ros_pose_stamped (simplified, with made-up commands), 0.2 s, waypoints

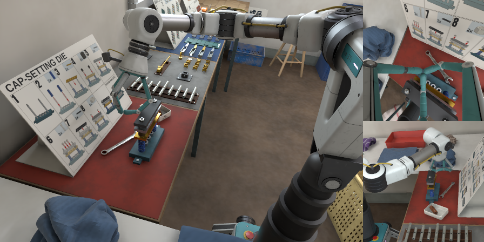R 607 11 120, 11 43 -90, -6 -90 -43, 5, tips 0 -11 167, 7 4 168, -7 4 167. Base. Camera 313 574 597, 15 -79 -60, -96 -25 9
pose: {position: {x: 0.6070, y: 0.0112, z: 0.1197}, orientation: {x: -0.973, y: 0.042, z: -0.045, w: 0.221}}
gripper: {position: 0.0054}
thumb: {thumb_x: 0.0000, thumb_y: -0.0110, thumb_z: 0.1671}
index: {index_x: 0.0074, index_y: 0.0037, index_z: 0.1676}
middle: {middle_x: -0.0072, middle_y: 0.0036, middle_z: 0.1672}
base: {forward: 0.0000, left: 0.0000, turn_left: 0.000}

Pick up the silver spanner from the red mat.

pose: {position: {x: 0.6143, y: 0.0118, z: 0.1228}, orientation: {x: -0.981, y: -0.120, z: -0.055, w: 0.143}}
gripper: {position: 0.0291}
thumb: {thumb_x: 0.0000, thumb_y: -0.0198, thumb_z: 0.1676}
index: {index_x: 0.0180, index_y: 0.0097, index_z: 0.1678}
middle: {middle_x: -0.0179, middle_y: 0.0096, middle_z: 0.1674}
base: {forward: 0.0000, left: 0.0001, turn_left: 0.000}
